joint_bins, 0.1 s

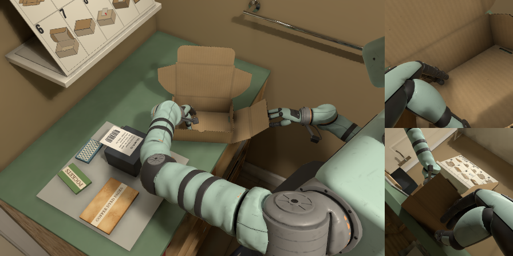R joints -14 19 0 111 -90 50 83, 378 -183 862, 53 55 -64, 45 46 77, 12, tips 13 27 104, 18 52 105, 3 51 105. L joints 69 30 -77 60 118 -38 -3, 556 7 837, -23 -29 -93, -72 70 -4, 81, tips 13 11 103, 18 -89 104, 3 -90 106. Torso joints 279. Base. Camera 23 495 1695, 47 -43 -77, -65 -76 3

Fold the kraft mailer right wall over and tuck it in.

131 128 127 136 116 125 146 71 128 123 128 128 133 128 128 134 127 129 129 128 130 128 128 129 255 128 128 128 128 128 128 128 128 128 127 128 128 128
